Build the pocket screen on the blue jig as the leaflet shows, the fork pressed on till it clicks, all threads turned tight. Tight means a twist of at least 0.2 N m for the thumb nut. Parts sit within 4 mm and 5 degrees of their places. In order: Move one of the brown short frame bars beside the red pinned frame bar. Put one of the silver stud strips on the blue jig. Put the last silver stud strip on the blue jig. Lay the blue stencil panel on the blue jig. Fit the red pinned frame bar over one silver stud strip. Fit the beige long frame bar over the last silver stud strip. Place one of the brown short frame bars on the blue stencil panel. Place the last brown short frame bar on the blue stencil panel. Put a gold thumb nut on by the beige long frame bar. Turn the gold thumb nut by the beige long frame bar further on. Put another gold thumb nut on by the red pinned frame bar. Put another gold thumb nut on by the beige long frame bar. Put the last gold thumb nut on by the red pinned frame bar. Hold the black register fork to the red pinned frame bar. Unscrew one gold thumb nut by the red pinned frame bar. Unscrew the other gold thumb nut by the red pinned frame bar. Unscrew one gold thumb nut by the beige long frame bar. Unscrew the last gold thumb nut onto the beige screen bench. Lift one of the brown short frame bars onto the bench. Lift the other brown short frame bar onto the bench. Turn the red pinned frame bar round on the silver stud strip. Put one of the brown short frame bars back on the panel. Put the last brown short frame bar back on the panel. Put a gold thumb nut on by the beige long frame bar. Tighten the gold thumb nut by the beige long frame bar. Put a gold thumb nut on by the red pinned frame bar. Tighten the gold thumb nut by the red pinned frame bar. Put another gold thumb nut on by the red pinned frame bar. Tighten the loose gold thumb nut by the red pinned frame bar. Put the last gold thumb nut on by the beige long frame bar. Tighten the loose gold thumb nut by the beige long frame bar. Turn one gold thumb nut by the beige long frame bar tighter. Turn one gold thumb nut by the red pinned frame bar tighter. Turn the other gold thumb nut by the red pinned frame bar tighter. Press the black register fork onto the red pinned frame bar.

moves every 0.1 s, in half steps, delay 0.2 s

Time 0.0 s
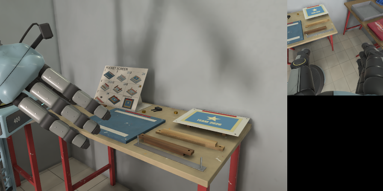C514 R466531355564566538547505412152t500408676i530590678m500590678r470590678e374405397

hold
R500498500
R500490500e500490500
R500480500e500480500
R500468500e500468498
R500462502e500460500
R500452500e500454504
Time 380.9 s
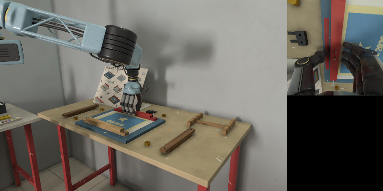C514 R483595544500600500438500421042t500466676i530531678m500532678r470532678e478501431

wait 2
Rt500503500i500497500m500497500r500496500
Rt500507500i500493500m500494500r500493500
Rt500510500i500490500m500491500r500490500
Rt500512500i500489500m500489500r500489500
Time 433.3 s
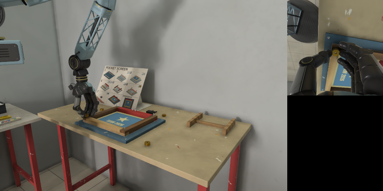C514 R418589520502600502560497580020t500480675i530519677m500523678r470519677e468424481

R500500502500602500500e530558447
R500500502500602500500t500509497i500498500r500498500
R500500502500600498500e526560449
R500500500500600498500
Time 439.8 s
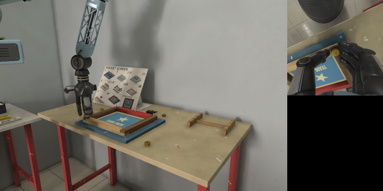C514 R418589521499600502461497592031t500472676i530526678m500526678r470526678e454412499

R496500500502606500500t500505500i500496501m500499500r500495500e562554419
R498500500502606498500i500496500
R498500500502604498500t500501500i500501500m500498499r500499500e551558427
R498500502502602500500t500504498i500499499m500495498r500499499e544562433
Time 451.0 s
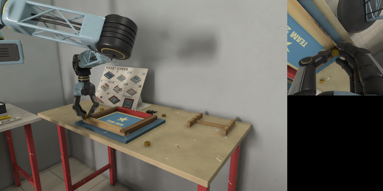C514 R418589521497600499402497478023t500477676i530513677m500523679r470513677e479494425

R498500502500404502500t500494500i500510501m500506499r500510501e511440540
R498498502500404502500t500493500i500510501m500503499r500510501e509438541
R500498500500404500500t500495500i500509501r500508501e506446537
R498498500500404500500t500499501m500499500r500505501
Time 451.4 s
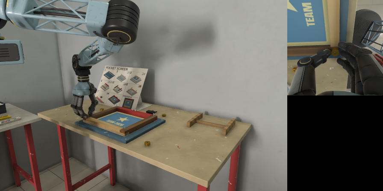C514 R418590521498600498438497422030t500474675i530519677m500527678r470519677e482481433

R498500500500404500500t500501500m500499500e503442541
R498500500498404502500m500499500e501446540
R498500500498404502500t500501500m500499500
R500498500500404500500
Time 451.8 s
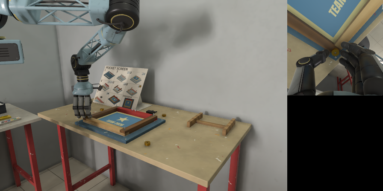C514 R418590521501600498501498400033t500471676i530526678m500527678r470526678e483470442

R500498500500404500500e496446538
R498498500500402502500
R498500498500400502500
R500498498500400500500e489442539
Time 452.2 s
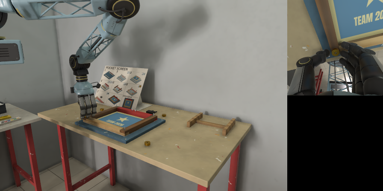C514 R417589521502600498564497423032t500472676i530526678m500526678r470526678e482459451

R500500498500400500500
R500500498500400502500e483446542
R500498498498400502500
R500498498500400500500e479444544
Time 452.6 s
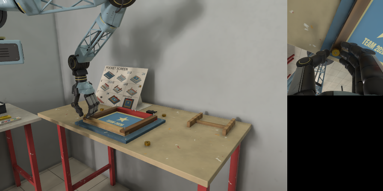C514 R417590521503600500599497483031t500472676i530526678m500526678r470526678e480447459

R500498498500400500500e477446544
R502500496500400500500
R502498498498400500500e470444553
R502498500498400500500
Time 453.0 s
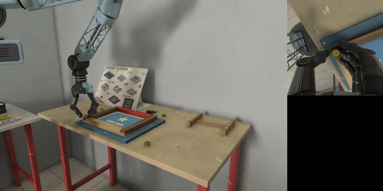C514 R417589520502600502586497552031t500472676i530526678m500526678r470526678e476436468

R502500500498400502500e463446558
R502500500500398502500
R502500500500396500500
R502500500500394500500e443448576
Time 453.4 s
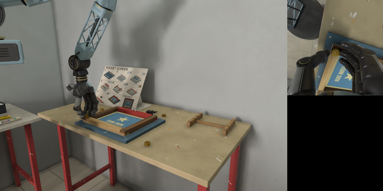C514 R418590520501600503531497595031t500472676i530526678m500526678r470526678e469425479

R502500500498402500500e443456574
R502500500498438500500
hold
hold
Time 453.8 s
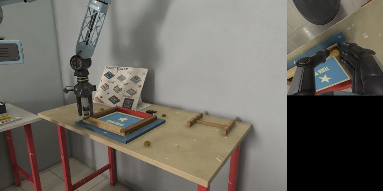C514 R418590520499600503462497593031t500472676i530526678m500526678r470526678e459415493

R500500500500504500500r500499500
R500500500500520500500t500504500i500497500m500496500r500496500
R498500500500542500500t500505500i500496500m500495500r500495500
R498500498500572500500t500505500i500496500m500495500r500495500e543534447
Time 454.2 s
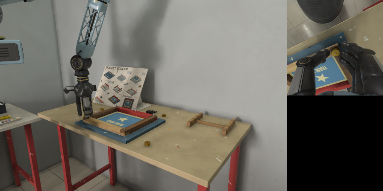C514 R418590520499600503460497592031t500472676i530526678m500526678r470526678e457414496

R498500500500594500500t500505500i500496500m500499500r500495500e557548426
R498500498500604500500t500504500i500496500
R498500500502604500500t500502499i500501500m500498499r500499499e551556425
R498500502502602498500t500505498i500499499m500494498r500498499e546560431
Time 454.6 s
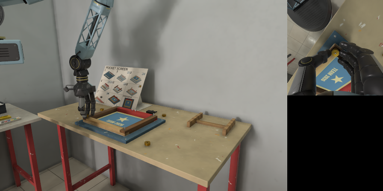C514 R418590520500600502513498599023t500477676i530521678m500523678r470520678e464419487

R498500500502600500500t500510496i500497498m500491497r500496498
R498500500500600500500t500511496i500495499e533558443
R498502502500600500500m500491498r500496499
R500502502500600498500i500497500e528558449
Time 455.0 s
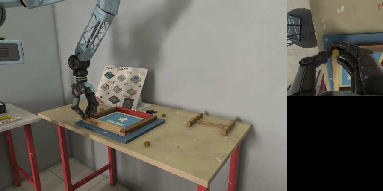C514 R417590520502600502575498566020t500480675i530519677m500522678r470517677e473431473

R500500502502598498500m500490498r500498500
R500502502502598498500t500509497m500489497r500498500e522560450
R500502502500598500500i500499500
R502502502500600500500i500499500e515560455
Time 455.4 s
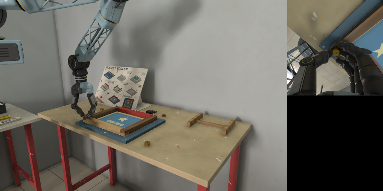C514 R417589521503600500600497502019t500481675i530515676m500523678r470514676e478442463

R502502500500600500500t500509497
R502502500500600498500i500499500e511564455
R502502500500598498500
R502502500500598498500e507560457
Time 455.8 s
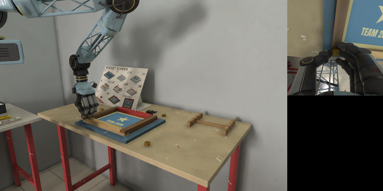C514 R417589521502600498578498437019t500481675i530515676m500523678r470512676e482453454

R502502498500598500500t500508497
R500502498500600500500i500501500m500490497e504560452
R500502498500600498500t500507498r500501500
R500502498500600498500e497564457
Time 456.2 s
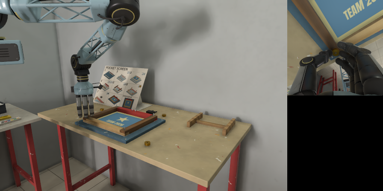C514 R418589521500600497520497402019t500480675i530514676m500522678r470512676e483465446

R500502498500598498500
R500502496500596500500e493560455
R500502496500594500500e491560457
R500502498500594500500
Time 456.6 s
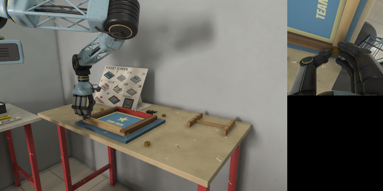C514 R418589521499600498452497412019t500480675i530515676m500522678r470513676e482477437

R498502496500594498500m500491497e487564460
R498502496500596498500
R498502496500596500500e478570461
R498502498500584500500t500507498
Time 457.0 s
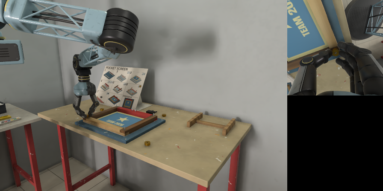C514 R418589521498600499408497461019t500480675i530515676m500522678r470513676e480489428

R498502498500550500500
hold
hold
Rt500506498i500501500m500492498
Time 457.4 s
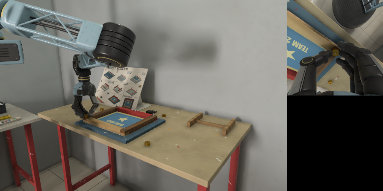C514 R419589521497600500400497508019t500480676i530515676m500522678r470513676e477500421

Rt500503499m500496499
Rt500499500i500501500m500501500
Rr500501500
Rt500499500i500501500m500501500
Rt500499500m500501500r500502500
Rt500498500i500502500m500502500r500503500
Rt500494500i500506501m500505500r500508501
Rt500491500i500509501m500505500r500511501
Rt500493500i500509501m500503499r500510501
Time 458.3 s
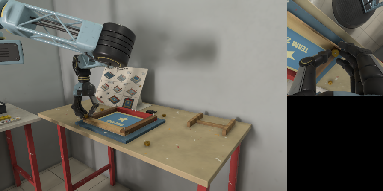C514 R418590521497600500400497508024t500477676i530517676m500524679r470515676e477500421

Rt500496500m500500499
Rt500499500r500503501
hold
hold
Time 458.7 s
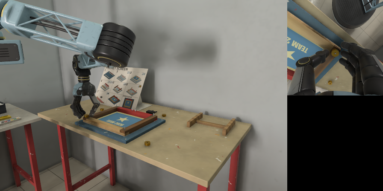C514 R418590521497600500400497508035t500470676i530526678m500528678r470526677e477500422

R500482502500498500500
R499466506500490500500
R501464510500470500500e512464518
R503476512502448498500e512462521
R502484514502434498500e513456528
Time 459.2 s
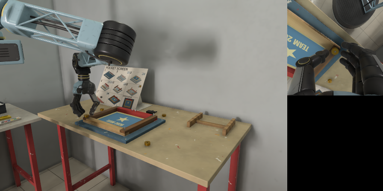C514 R418586521497600500400497505035t500470676i530527678m500528678r470527678e478498422

R502488514502430498500e512452532
R502492514502428498500e513450528
R502494516504428498500e509454529
R504496515504428496500e509452525
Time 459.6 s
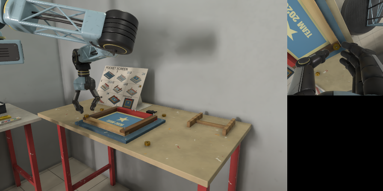C514 R419582524498600501407499464035t500470676i530527678m500528678r470527678e480489428

R502496514502428496500e506458531
R502498514503428494500
R502498514503428494500
R501500512503428494500e503460529
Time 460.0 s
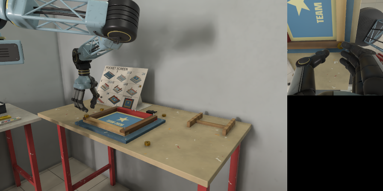C514 R419582527500600502436502423035t500470676i530527678m500528678r470527678e482480434

R501500512502428496500e501460526
R501500512503428494500e501460526
R505498513503428494500e499458526
R501498512501428494500e498458530
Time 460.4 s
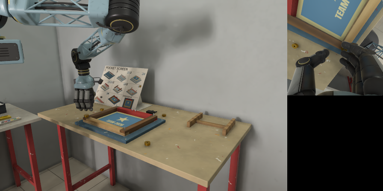C514 R419582530502600505483505402035t500470676i530527678m500528678r470527678e483471440

R503498512501428492500e498454530
R501500512501428492500e496456534
R501500510501428492500e494458532
R503498510501428490500e495454530
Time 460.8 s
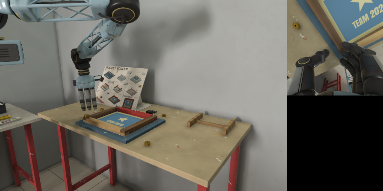C514 R420581532505600507533506406035t500470676i530527678m500528678r470527678e483462446

R503500510501428490500e492456531
R501498512499430490500e492452535
R503498512499430488500e490454537
R503498512499430488500e485454543
